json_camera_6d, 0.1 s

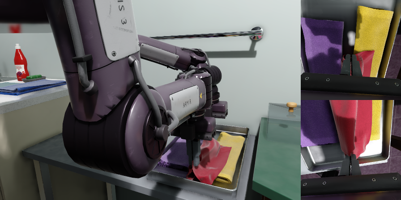R 119 165 608, 8 97 21, 86 4 -51, 3. L 212 123 785, 11 96 25, 86 4 -50, 2. Base. Camera 1104, -4 -97 -25
{"right": {"position": [0.119, 0.165, 0.608], "rotation": [0.508, -0.223, 0.832, 0.857, 0.037, -0.513], "gripper": 0.003}, "left": {"position": [0.212, 0.123, 0.785], "rotation": [0.492, -0.268, 0.828, 0.864, 0.035, -0.502], "gripper": 0.002}, "base": [0.000, 0.000, 0.000]}

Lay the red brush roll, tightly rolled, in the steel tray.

{"right": {"position": [0.118, 0.166, 0.608], "rotation": [0.508, -0.223, 0.832, 0.857, 0.037, -0.514], "gripper": 0.000}, "left": {"position": [0.212, 0.126, 0.786], "rotation": [0.492, -0.269, 0.828, 0.864, 0.035, -0.502], "gripper": 0.000}, "base": [0.000, 0.000, 0.000]}
